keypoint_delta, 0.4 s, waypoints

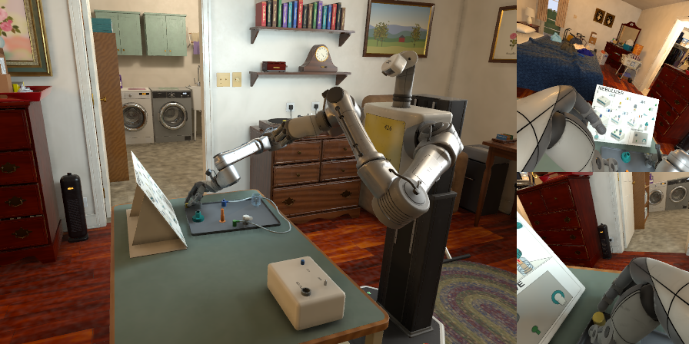R -298 631 1500, -62 72 -31, -45 0 89, 11, tips 15 30 134, 17 69 136, 7 47 80, -11 44 72. L 80 263 1181, -41 59 69, 86 1 51, 23, tips 14 -24 134, 17 -78 136, 7 -47 81, -11 -43 71. Base. Camera 658, 1 31 95, 100 -2 0

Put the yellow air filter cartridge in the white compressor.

R498502500496499507504499491t501507501i500497500m500500500r500500500 L500500500504500503496499498t500501500i500500500m500500500r500500500 B500500500
